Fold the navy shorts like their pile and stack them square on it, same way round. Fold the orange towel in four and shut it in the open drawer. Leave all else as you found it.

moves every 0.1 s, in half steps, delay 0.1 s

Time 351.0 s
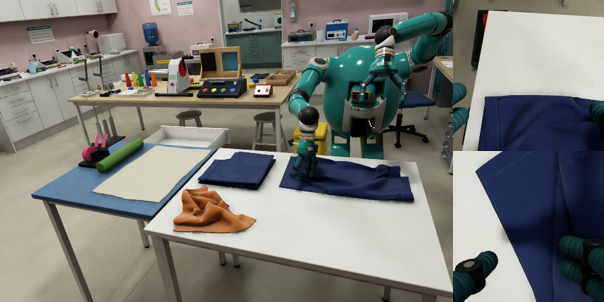C524 R562651516489599489570516569053t500465646i512534647m488534647e573598597 L625580508477579443407500537105t500562646i512439647m488440647e705531576

R501500503 L501500503 B501499501
R500500504 L500500504 B502498502
R499502506500502500500 L500500504 B502497503
R500502509 L500500504 B502496503
R502500510 L502498505499502502500 B503496504
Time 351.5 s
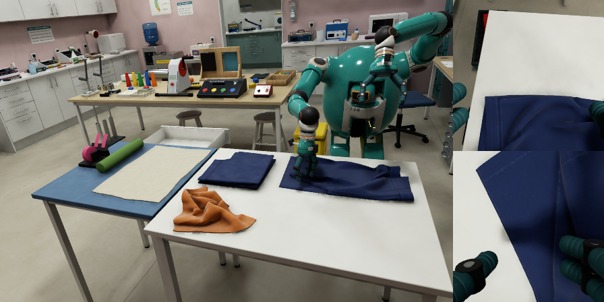C524 R562651516488599489570516569053t500465646i512534647m488534647e571600598 L625580508478579443407500536105t500562646i512439647m488440647e705531576

R502498512501502498500 L501500507 B504495504
R502500512 L501500507500502500500 B504495505
R501502513500502500500 L501500507 B504494505
R502500516 L502500512500502500500 B504493506
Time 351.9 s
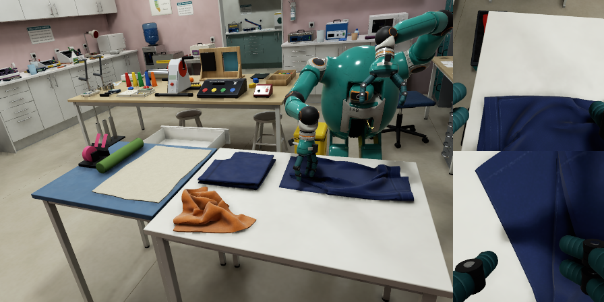C524 R562651516489599489570515570053t500465646i512534647m488534647e566602597 L625580507477579443407499536105t500562646i512439647m488440647e705530576

R504498517500504500500 L502500512500504500500 B505493506
R504500517 L502500512 B506493507
R504500517 L504500511500504500500 B506492507
R502502520502504501500 L504500511 B506491508
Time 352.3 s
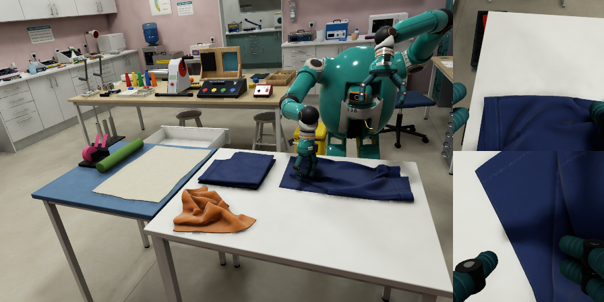C524 R562651516489599489570516569053t500465646i512534647m488534647e560604597 L625580508477578442407499536105t500562646i512439647m488440647e705528575

R503500523 L502500516500502500500 B507490509
R503500523500504500500 L502500516501504498500 B507490509
R504500521501504498500 L503502514501504498500 B508490509
R507500525501504498500 L504500515500504500500 B508490509
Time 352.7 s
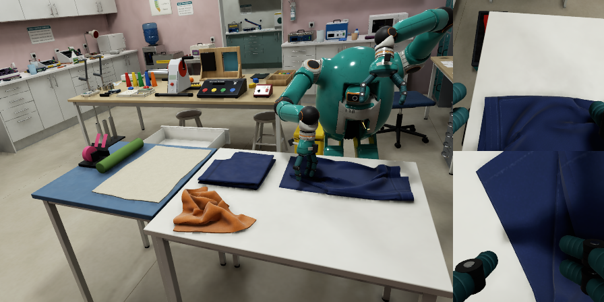C524 R562651516488599489571516569053t500465646i512534647m488534647e554607595 L625580508478579443407500536105t500562646i512439647m488440647e705527575

R507500525500504500500 L504498515500504500500 B508489510
R503500528500504500500 L503500519500504500500 B508488511
R505500528500504500500 L503500519500504500500 B509488511
R505502528502504501500 L504502517500504500500 B509488511
